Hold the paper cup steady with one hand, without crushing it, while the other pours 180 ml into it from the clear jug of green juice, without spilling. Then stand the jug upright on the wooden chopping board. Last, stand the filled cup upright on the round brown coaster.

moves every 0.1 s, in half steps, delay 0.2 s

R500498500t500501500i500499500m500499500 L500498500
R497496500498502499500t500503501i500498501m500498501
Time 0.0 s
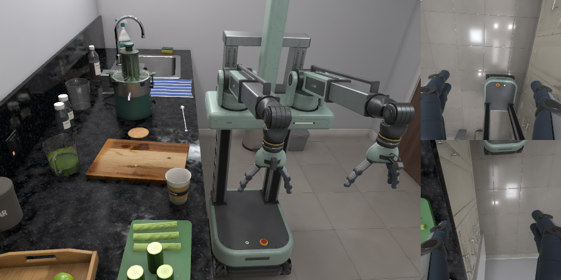C532 R548657439500600500600500508126t500425646i512573647m488573647e546601463 L633654446500600500400500492126t500575645i512426647m488426647e631598470

R491492498497504497500t500510503i500493502m500493502
R477480494494512495500t500504501i500497501m500497501
R456466487489520491500t500509503i500493502m500493502
R432448482484532484500t500495498i500503499m500503499
R409436479478542479500
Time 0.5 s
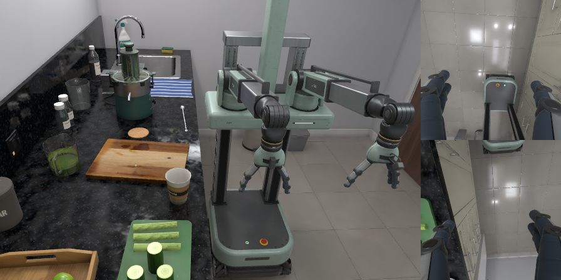C532 R545655437502600497600498503120t500432648i512569648m488569648e542599464 L633654446500600500400500492126t500575645i512426647m488426647e631598470

R392428480475550474500
R382426483473554473500i500502499m500502499
R377426486475556471500i500501499m500501499
R373430491475556471500
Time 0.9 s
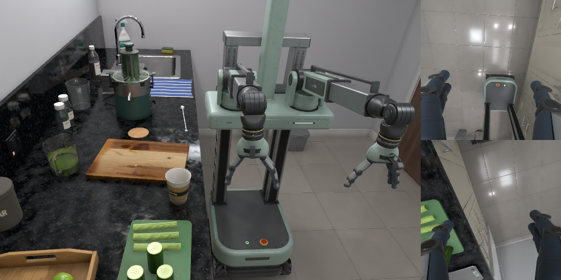C532 R532646434511598485597486482126t500427646i512571647m488571647e523591468 L633654446500600500400500492126t500575645i512426647m488426647e631598470

R370436496476558470500
R368440502476558470500
R367446510479558469500
R365450515479556469500
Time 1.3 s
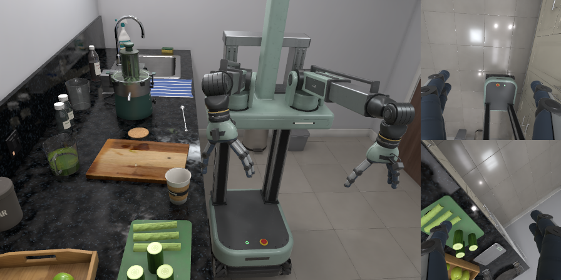C532 R511634432520592466583466456126t500427646i512572647m488572647e502586477 L633654446500600500400500492126t500575645i512426647m488426647e631598470

R364458520480556468500
R363464524481556466500
R364470530480556465500
R364476535481554463500
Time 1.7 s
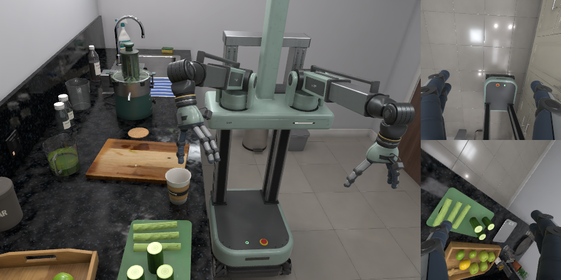C532 R489626434522583449558447438126t500427646i512572647m488572647e483584488 L633654446500600500400500492126t500575645i512426647m488426647e631598470

R366484542481554463500
R365490547484554463500
R367496551484552463500
R370502556484552463500
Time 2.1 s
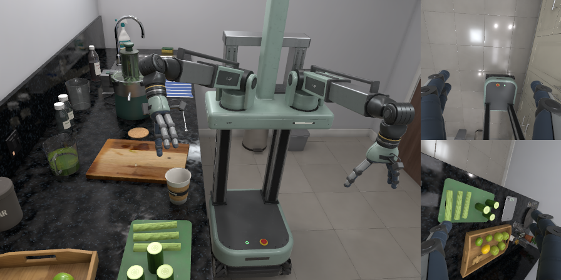C532 R466623439520572434524431432126t500427646i512572647m488572647e466587500 L633654446500600500400500492126t500575645i512426647m488426647e631598470

R372508560484550463500
R375514566485550462500
R377520570485548462500
R381524575485546462500
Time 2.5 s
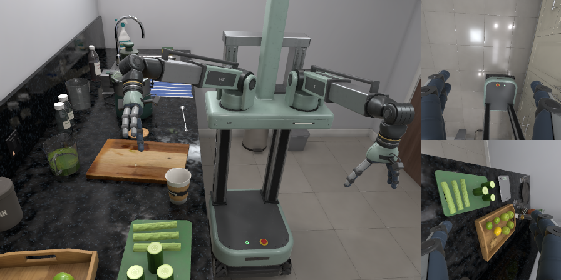C532 R445623448514562423488424436126t500427646i512572647m488572647e451593514 L633654446500600500400500492126t500575645i512426647m488426647e631598470

R384528578485546462500
R388532581484546460500
R393538582484546460500
R397542586484544463500
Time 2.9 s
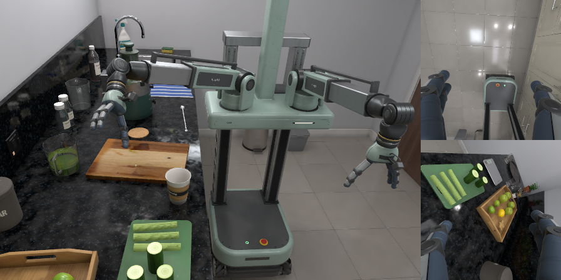C532 R424627460505553416456425450126t500427646i512572647m488572647e440601527 L633654446500600500400500492126t500575645i512426647m488426647e631598470

R402546590484542463500
R406550594484542463500
R411552595485542462500
R417556597485542462500
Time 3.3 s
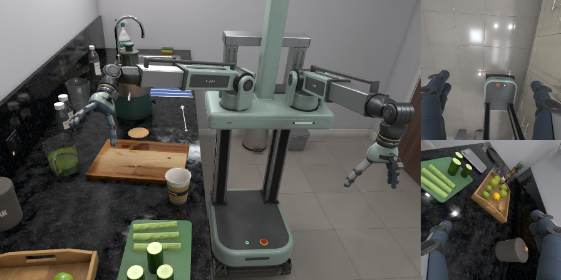C532 R405635476493544411428436474126t500427646i512572647m488572647e431612542 L633654446500600500400500492126t500575645i512426647m488426647e631598470

R420560600484540463500
R426564602484540463500
R432566604483540465500
R436568605483540465500
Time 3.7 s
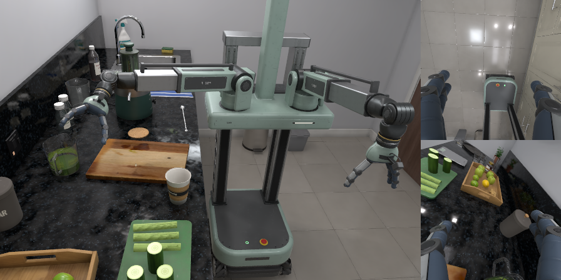C532 R391645492481539410412452498126t500427646i512572647m488572647e426622555 L633654446500600500400500492126t500575645i512426647m488426647e631598470

R443570606481540463500
R447574607481538463500
R455576608483538465500
R459578609483538465500
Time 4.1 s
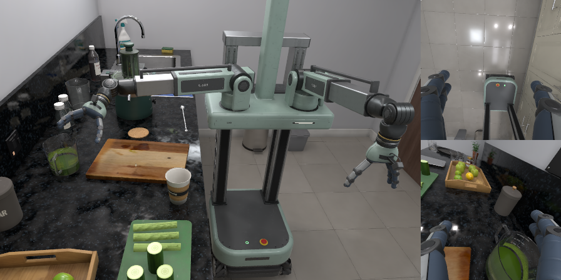C532 R381657509469534411406472522126t500427646i512572647m488572647e424634569 L633654446500600500400500492126t500575645i512426647m488426647e631598470

R467572600484534469500
R474564588485530472500
R482550566488522480500
R490532544493516486500
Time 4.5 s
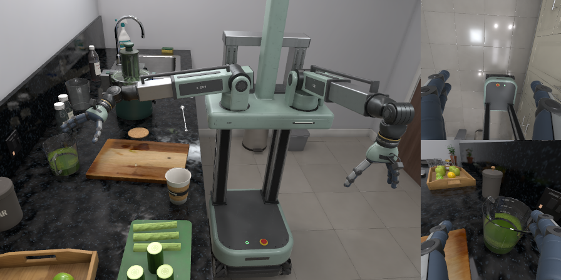C532 R375668524459533415409491540126t500427646i512572647m488572647e424645581 L633654446500600500400500492126t500575645i512426647m488426647e631598470

R495518525
hold
hold
hold
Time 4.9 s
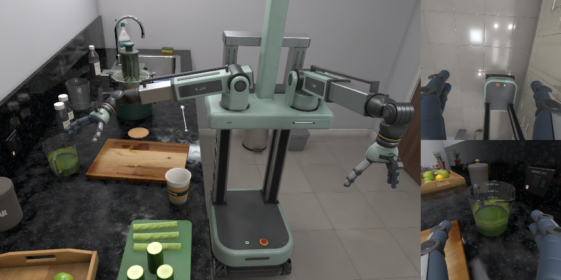C532 R372674532454533417412500548126t500427646i512572647m488572647e425649585 L633654446500600500400500492126t500575645i512426647m488426647e631598470

hold
hold
hold
R503494500
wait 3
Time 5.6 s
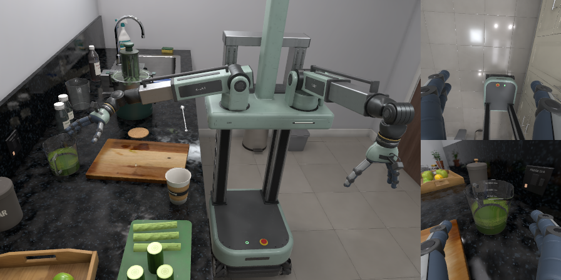C532 R373673532454533417413500549126t500427646i512572647m488572647e425649585 L633654446500600500400500492126t500575645i512426647m488426647e631598470

R501498498
R499498494
R496500489
R488504474
R482510459
R475514446
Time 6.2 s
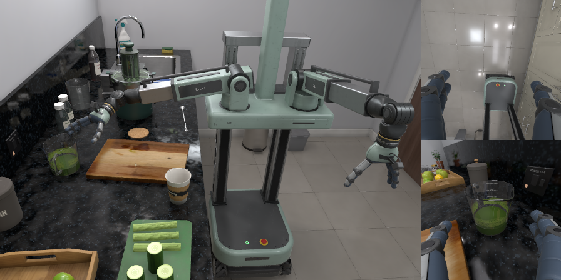C532 R372674530454533417413500549126t500427646i512572647m488572647e424649583 L633654446500600500400500492126t500575645i512426647m488426647e631598470

R470518439498502499500
R468522435
R467526436
R470526442
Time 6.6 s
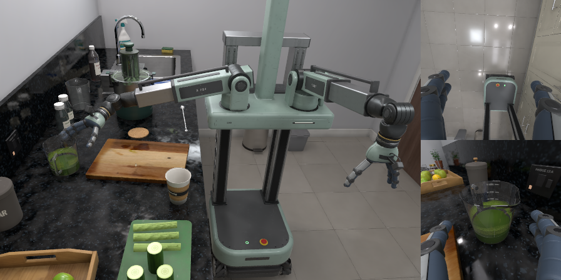C532 R368676522454533417413500549126t500427646i512572647m488572647e419652575 L633654446500600500400500492126t500575645i512426647m488426647e631598470

R474524450
R479520459
R484516469
R489510478
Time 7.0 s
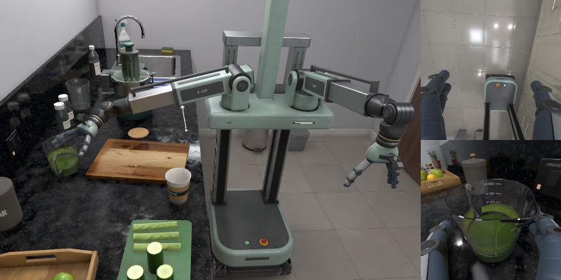C532 R363681513454533418413501549126t500427646i512572647m488572647e414656568 L633654446500600500400500492126t500575645i512426647m488426647e631598470

R493506486
hold
hold
hold
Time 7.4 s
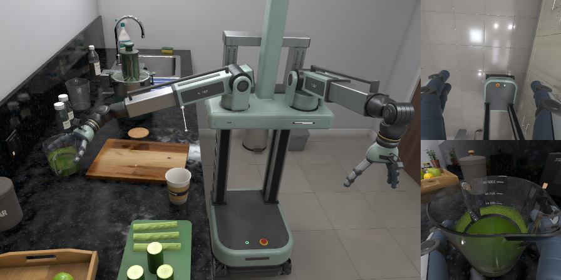C532 R361683509454533418413500549126t500427646i512572647m488572647e413657565 L633654446500600500400500492126t500575645i512426647m488426647e631598470

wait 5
Rt500505500i500495500m500495500
hold
Rt500505500i500495500m500495500
Rt500504500i500495500m500495500
Ri500495500m500495500
Rt500503500i500495500m500495500
Rt500502500i500496500m500496500
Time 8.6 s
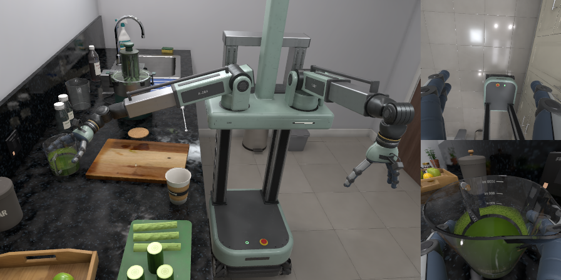C532 R360683509454533418413500549113t500434646i512564647m488564647e413657565 L633654446500600500400500492126t500575645i512426647m488426647e631598470

Rt500503500i500501500m500496500
Rt500498500i500501500m500499500
Rt500512502i500490501m500491501
Rt500526503i500478502m500480502
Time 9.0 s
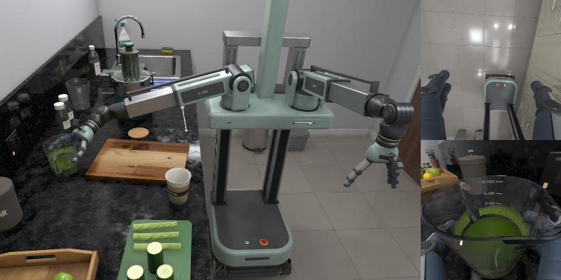C532 R360683509454533418413500549110t500435646i512562647m488561647e413657565 L633654446500600500400500492126t500575645i512426647m488426647e631598470

Rt500538500i500470501m500472501
Rm500472501
Rt500537499i500470500m500470500
Ri500469500
hold
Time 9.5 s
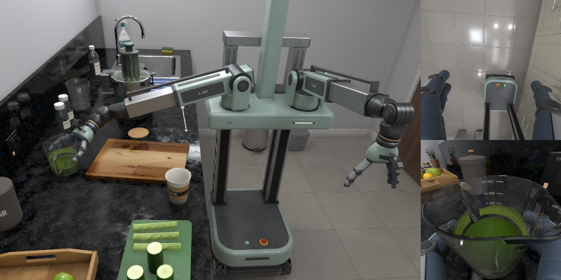C532 R361683509454533418413500549105t500438646i512561647m488560647e413657565 L633654446500600500400500492126t500575645i512426647m488426647e631598470

hold
R503490500
R507482498500498500500
R522462489500496500500
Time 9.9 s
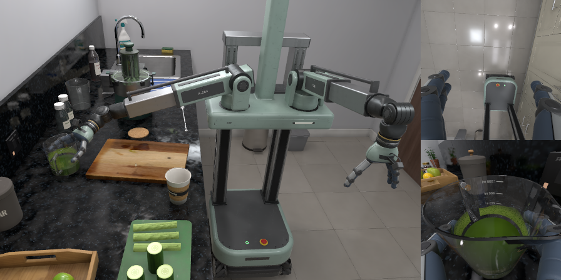C532 R361683509454533418413500549105t500438646i512561647m488560647e413657565 L633654446500600500400500492126t500575645i512426647m488426647e631598470

R539444481500492500500
R562432466499486502500
R578430453499482502500
R592442439500478500500
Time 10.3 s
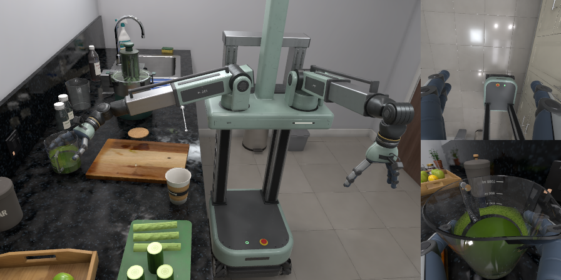C532 R365676506457533416411500546105t500438646i512561647m488560647e416651564 L632654446500600500400500492126t500575645i512426647m488426647e631598470

R599452431500476500500
R606468429500474500500
R610476430500474500500
R615486437500474500500
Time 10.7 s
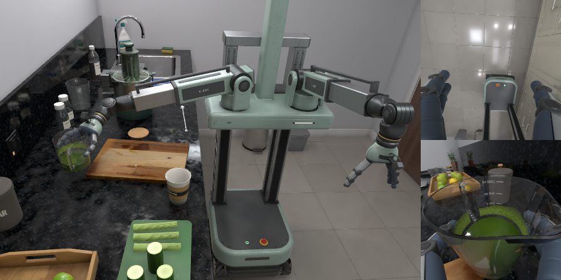C532 R383668494469533411405500532105t500438646i512561647m488560647e424645558 L632654446500600500400500492126t500575645i512426647m488426647e631598470

R618494445500474500500
R622500453499476502500
R625506458499476502500
R626512464500478500500
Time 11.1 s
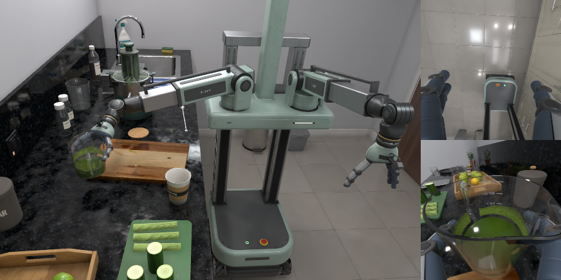C532 R400668486481533408402500520105t500438646i512561647m488560647e435644552 L632654446500600500400500492126t500575645i512426647m488426647e631598470

R625520466500478500500
R619532469500478500500
R611542470500478500500
R593548473500482500500
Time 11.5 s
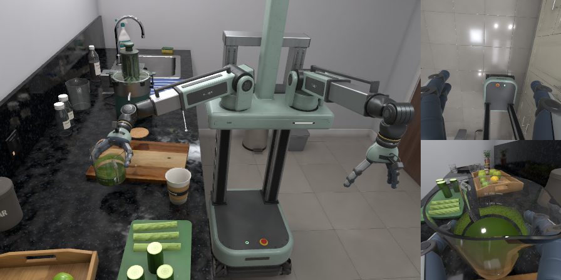C532 R421671480492533406400500508105t500438646i512561647m488560647e447646549 L633654446500600500400500492126t500575645i512426647m488426647e631598470

R572550476500486500500
R547544484
R526534490
R514522496
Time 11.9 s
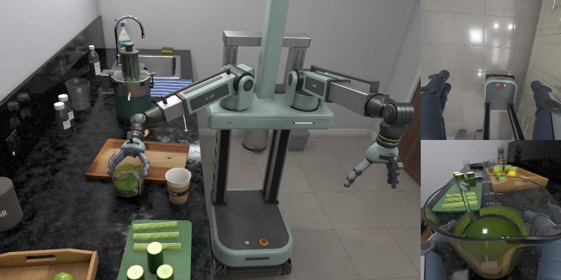C532 R434680475500533405400499499105t500438646i512561647m488560647e455653546 L633654446500600500400500492126t500575645i512426647m488426647e631598470

R506510499500498500500
hold
hold
hold
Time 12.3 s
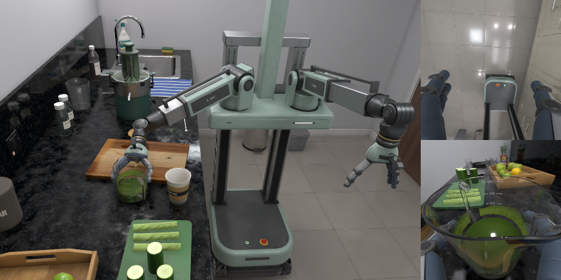C532 R435683475501533405400499499105t500438646i512561647m488560647e455656546 L633654446500600500400500492126t500575645i512426647m488426647e631598470

R502498501t500527501i500477501m500477501
Rt500509501i500492501m500492501
Rt500499500i500501500m500501500
Rt500497500i500503500m500503500
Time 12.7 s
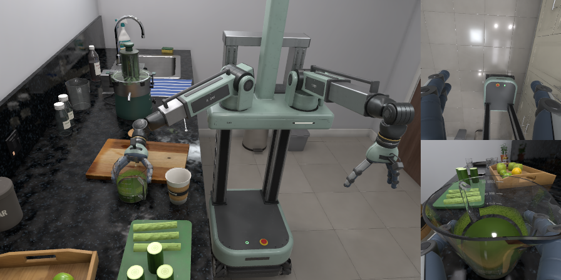C532 R435683475501533405400500498107t500437645i512562646m488560647e455656546 L633654446500600500400500492126t500575645i512426647m488426647e631598470

Rt500495500i500505500m500505500
Rt500490500i500509500m500511500
Ri500508500
Rt500495500i500505500m500506500
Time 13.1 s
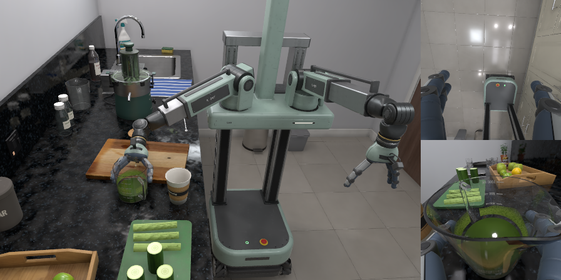C532 R435683475501533405400500498123t500429645i512569646m488569647e455656546 L633654446500600500400500492126t500575645i512426647m488426647e631598470

Rm500501500
Rt500501500
hold
hold
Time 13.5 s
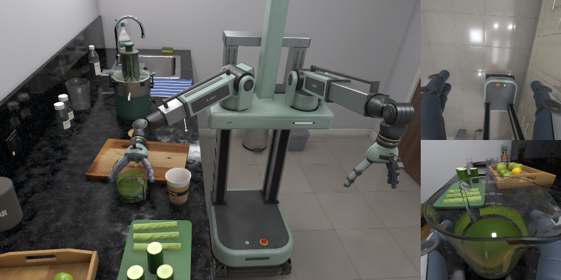C532 R435683475501533405400500498126t500427645i512572646m488572647e455656546 L633654446500600500400500492126t500575645i512426647m488426647e631598470

hold
R501496506
R501492511
R500482528
R500474547
R500464565
R500458578
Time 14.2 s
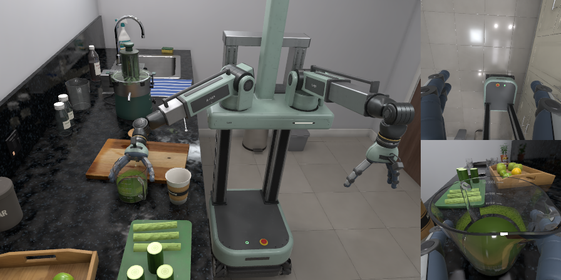C532 R435682478501533405400500499126t500427645i512572646m488572647e455654549 L633654446500600500400500492126t500575645i512426647m488426647e631598470

R500450578
R502444572499498502500
R506426546496494507500
R512410520495488512500
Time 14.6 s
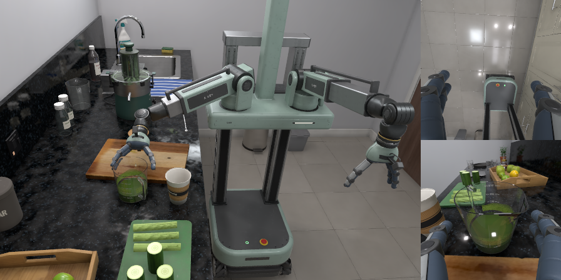C532 R435675490501533405400499499126t500427645i512572646m488572647e457648559 L633654446500600500400500492126t500575645i512426647m488426647e631598470

R522392489493484518500
R534384468492480519500
R554388454493474518500
R572402448493470515500
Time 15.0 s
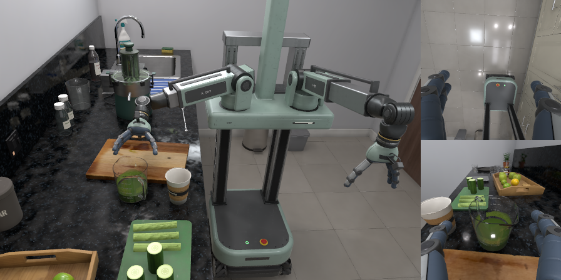C532 R437660493505530405401492492126t500427645i512572646m488572647e457637561 L633654446500600500400500492126t500575645i512426647m488426647e631598470

R589436449498466509500
R602472452502464501500
R607518459508464494500
R605550467511466486500
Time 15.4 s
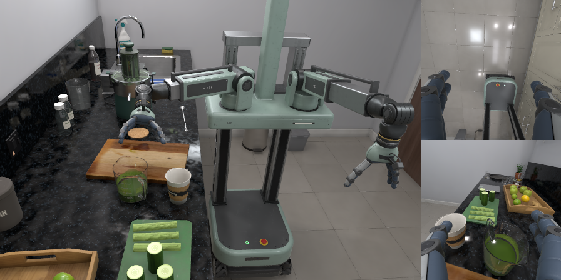C532 R449646485519529406404484476126t500427645i512572646m488572647e461628553 L633654446500600500400500492126t500575645i512426647m488426647e631598470

R592572480514472483500
R577574489514478483500
R555560496511484486500
R535538498508490491500
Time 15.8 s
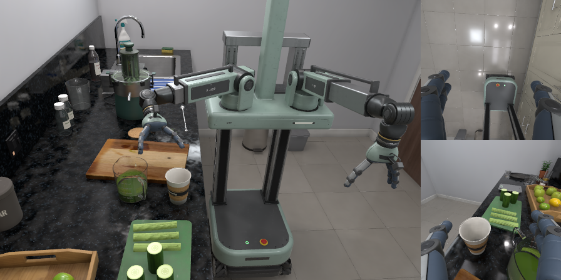C532 R468655480539533414410495457126t500427645i512572646m488572647e465634547 L633654446500600500400500492126t500575645i512426647m488426647e631598470

R517520501
hold
hold
hold
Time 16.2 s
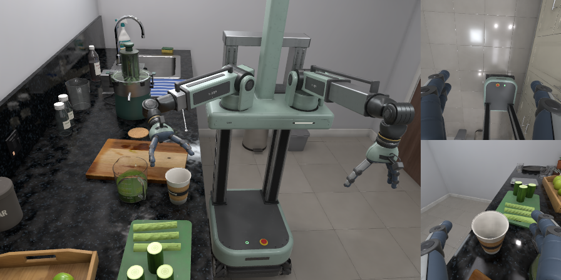C532 R472660480544534417411500453126t500427645i512572646m488572647e466637545 L633654446500600500400500492126t500575645i512426647m488426647e631598470

hold
R503502497t500512500i500487500m500488500
R504510493
R507526485t500511500i500488500m500489500
R509542476t500507500i500489500m500489500
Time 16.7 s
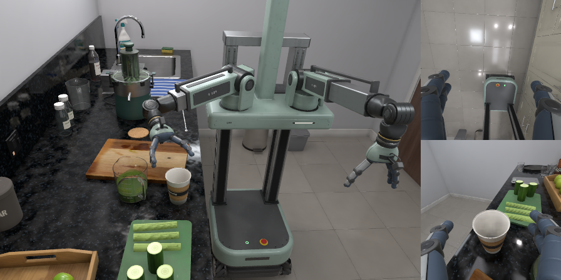C532 R472661479544534417412500453110t500436646i512563647m488563647e466638545 L633654446500600500400500492126t500575645i512426647m488426647e631598470

R513556469t500506500i500488500m500489500
R514566467t500505500i500488500m500489500
R516568469t500506500i500490500m500489500
R516564472t500507500i500495500m500496500
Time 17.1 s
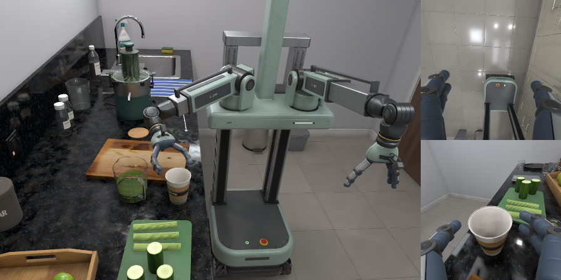C532 R474670475544534417412500453090t500444646i512550647m488551647e467644541 L633654446500600500400500492126t500575645i512426647m488426647e631598470

R514554477t500508500i500496500m500496500
R510542482t500508500m500497500
R507528488t500499500i500496500m500496500
R505516494t500499500i500495500m500495500
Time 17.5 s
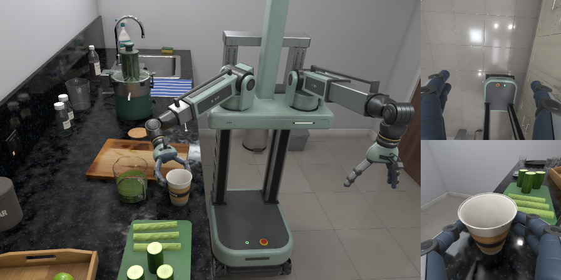C532 R476680471544534417412500453075t500452646i512544647m488545647e468652538 L633654446500600500400500492126t500575645i512426647m488426647e631598470

R503506497t500501500i500496500
hold
Rt500504500i500495500m500496500
Ri500494500m500496500
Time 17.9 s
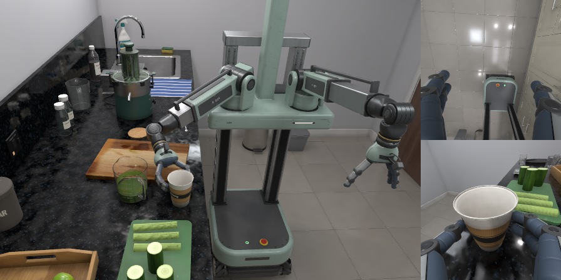C532 R477682470544534417412500453072t500452646i512541647m488541647e468654537 L633654446500600500400500492126t500575645i512426647m488426647e631598470

hold
hold
Ri500496500
Rt500502500i500497500
Rt500501500
hold
Rm500501500
Ri500498500
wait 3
Rt500501500i500499500
Rt500499500i500499500
Rt500498500i500502500m500502500
Rt500495500i500505500m500505500
Rt500490500i500514500m500515500
Rt500494500i500512500
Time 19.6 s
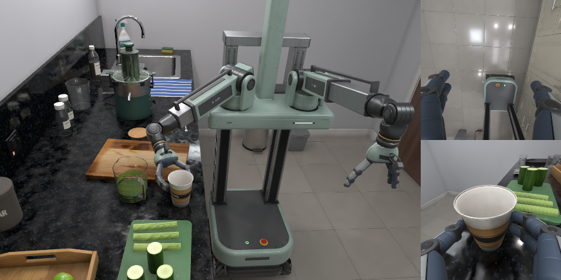C532 R477682470544534417412500453073t500450646i512541647m488539647e468654537 L633654446500600500400500492126t500575645i512426647m488426647e631598470

Rt500499500
hold
hold
hold
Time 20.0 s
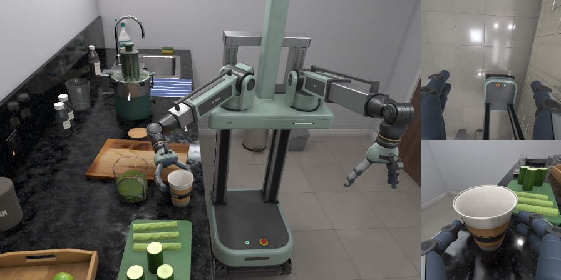C532 R477682470544534417412500453090t500445646i512552647m488552647e468654537 L633654446500600500400500492126t500575645i512426647m488426647e631598470

R501498498
R504498495
R509498489
R514498483
R517498480
R513498482
